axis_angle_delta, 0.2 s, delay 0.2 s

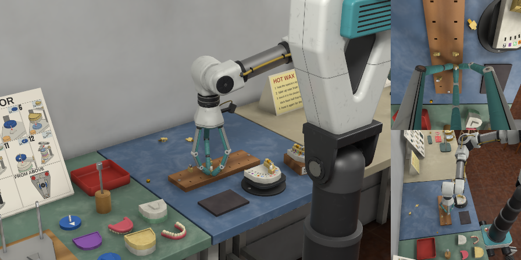R 499 -44 28, -1 0 -100, -88 48 0, 7, tips 0 -14 199, 11 8 199, -3 2 198. Base. Camera -753 878 869, 74 -52 -42, -58 -82 -1

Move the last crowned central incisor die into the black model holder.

position: 0.0 0.0 0.9; gripper: 0.0; thumb: 0.0 0.4 -0.1; index: -0.5 -0.6 -0.2; middle: 0.4 -0.3 -0.2
base: 0.0 0.0 0.0
